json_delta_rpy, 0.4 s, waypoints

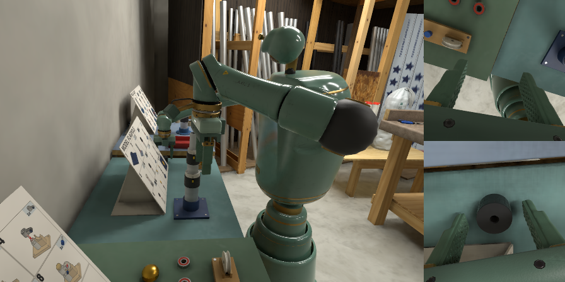R 573 -347 28, 0 0 -100, -97 -23 0, 65. L 401 355 319, 0 0 -100, 19 -98 0, 63. Base. Camera 433 919 575, -8 -94 -33, -100 6 7

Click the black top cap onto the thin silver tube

{"right": {"position": {"x": 0.2, "y": 0.2, "z": -11.9}, "rotation": {"roll": -0.5, "pitch": 0.0, "yaw": -0.5}}, "left": {"position": {"x": -0.1, "y": 0.0, "z": 0.0}, "rotation": {"roll": 0.1, "pitch": 0.1, "yaw": -0.4}}, "base": {"forward": 0.3, "left": -0.5, "turn_left": 0.0}}
